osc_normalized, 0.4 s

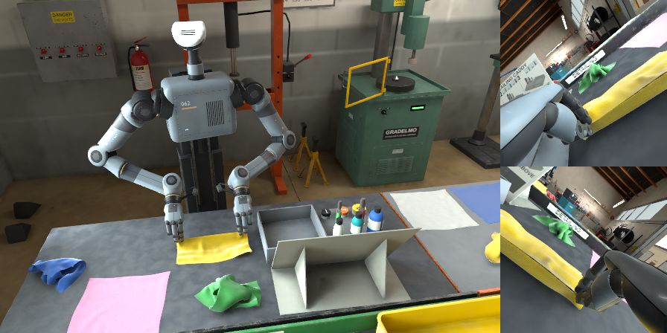R 410 -190 857, 32 -7 -95, 93 -17 33, 0, tips 14 36 124, 24 47 124, 6 50 124, -14 43 56. L 453 46 860, 32 -6 -95, -93 17 -32, 0, tips 17 -36 124, 24 -53 125, 6 -50 125, -14 -43 56. Base. Camera 1516 -233 1782, -83 25 -50, 31 95 -4

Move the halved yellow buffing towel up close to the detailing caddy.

[-0.042, 0.006, -0.041, -0.003, -0.035, -0.003, 1.00, 0.000, 0.000, 0.000, 0.000, 0.000, 0.000, 0.000, 0.000, 0.000, 0.000, 0.000, 0.000, -0.038, 0.008, -0.038, -0.009, -0.032, -0.001, 1.00, 0.000, 0.000, 0.000, 0.000, 0.000, 0.000, 0.000, 0.000, 0.000, 0.000, 0.000, 0.000, 0.000, 0.000, 0.000]
